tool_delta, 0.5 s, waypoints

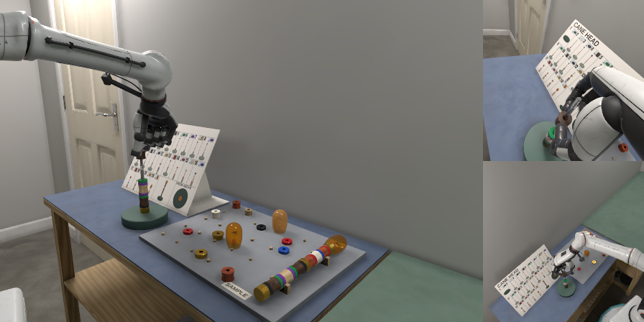R -298 225 974, -27 96 -1, 4 2 100, 11, tips 25 43 154, 25 87 156, 9 64 89, -15 61 79, -31 59 72. Base. Camera 429, 0 24 97, 100 0 0

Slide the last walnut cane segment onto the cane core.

R483502562499500500489t501505498i501494498m500500501r500501500l501499500 B500500500
